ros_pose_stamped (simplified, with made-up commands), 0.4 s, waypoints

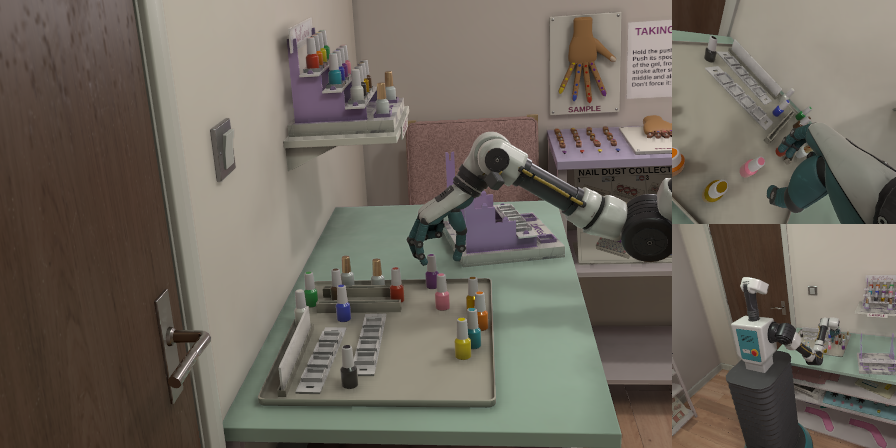R 584 -303 102, 3 -1 -100, 97 22 3, 49, tips 15 15 124, 24 79 125, 7 79 126, -10 40 66, -22 39 59. Base. Camera 486 1245 691, 18 -93 -31, -98 -16 -8
pose: {position: {x: 0.5845, y: -0.3035, z: 0.1024}, orientation: {x: 0.623, y: 0.782, z: 0.007, w: 0.014}}
gripper: {position: 0.0495}
thumb: {thumb_x: 0.0151, thumb_y: 0.0145, thumb_z: 0.1244}
index: {index_x: 0.0241, index_y: 0.0789, index_z: 0.1253}
middle: {middle_x: 0.0066, middle_y: 0.0791, middle_z: 0.1256}
ring: {ring_x: -0.0099, ring_y: 0.0402, ring_z: 0.0658}
little: {little_x: -0.0216, little_y: 0.0392, little_z: 0.0591}
base: {forward: 0.0000, left: 0.0000, turn_left: 0.000}

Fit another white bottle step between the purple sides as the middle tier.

pose: {position: {x: 0.6656, y: -0.2263, z: 0.0999}, orientation: {x: 0.670, y: 0.742, z: 0.005, w: 0.004}}
gripper: {position: 0.0500}
thumb: {thumb_x: 0.0151, thumb_y: 0.0144, thumb_z: 0.1244}
index: {index_x: 0.0240, index_y: 0.0790, index_z: 0.1253}
middle: {middle_x: 0.0065, middle_y: 0.0795, middle_z: 0.1255}
ring: {ring_x: -0.0099, ring_y: 0.0402, ring_z: 0.0659}
little: {little_x: -0.0214, little_y: 0.0392, little_z: 0.0591}
